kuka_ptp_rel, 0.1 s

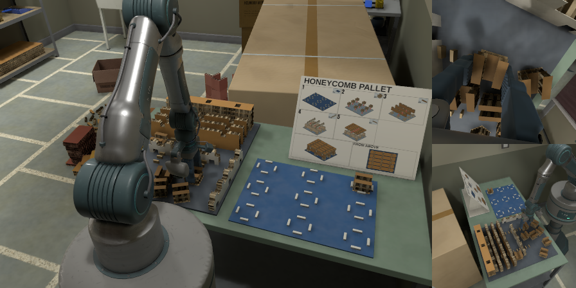R joints 48 44 124 0 13 -85, 322 -319 38, 0 0 -100, -61 79 0, 54. Torso joints 251. Base. Camera -543 114 872, 69 -43 -58, -56 -83 -5

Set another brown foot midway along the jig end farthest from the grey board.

PTP_REL {A1 -0.01, A2 -0.36, A3 0.16, A4 -0.01, A5 0.20, A6 0.03}
GRIP(47.8)
